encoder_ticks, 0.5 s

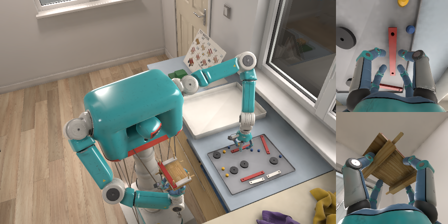R joints 43 1 -65 58 39 104 118, 384 0 303, -1 0 100, 100 0 1, 93, tips 0 -53 123, 39 0 123, 0 53 123, -41 0 124. L joints 48 101 -94 121 -106 42 -107, 251 502 32, 0 1 -100, -81 -59 -1, 40, tips 0 27 123, 27 0 123, 0 -27 124, -26 0 123. Torso joints 472. Base. Camera 919 -254 1203, -66 31 -68, 48 88 -6
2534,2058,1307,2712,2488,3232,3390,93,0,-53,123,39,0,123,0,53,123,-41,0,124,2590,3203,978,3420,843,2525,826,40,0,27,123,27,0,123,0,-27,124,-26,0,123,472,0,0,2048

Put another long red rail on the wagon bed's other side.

2535,2058,1308,2714,2488,3228,3389,78,0,-12,114,-10,4,93,0,-2,102,9,4,95,2570,3171,972,3391,824,2506,843,40,0,27,123,27,0,123,0,-27,124,-26,0,123,471,0,0,2048
